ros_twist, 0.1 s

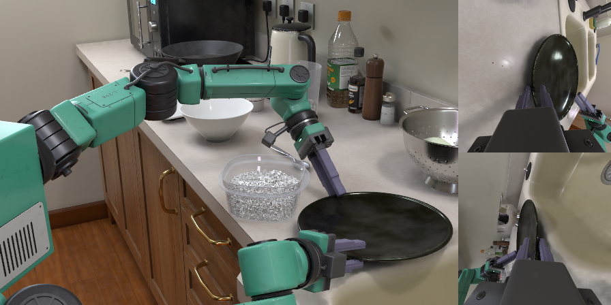R 551 321 952, 36 87 -35, 0 -38 -93, 20. L 470 551 941, 58 -45 -68, 44 -53 72, 20. Camera 681 -490 1459, -36 85 -38, 93 38 -3

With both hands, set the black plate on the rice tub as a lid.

right_twist: {linear: {x: 0.000, y: 0.003, z: -0.003}, angular: {x: 0.00, y: 0.00, z: 0.00}}
right_gripper: {position: 0.020}
left_twist: {linear: {x: 0.006, y: -0.001, z: -0.006}, angular: {x: 0.00, y: 0.00, z: 0.00}}
left_gripper: {position: 0.020}
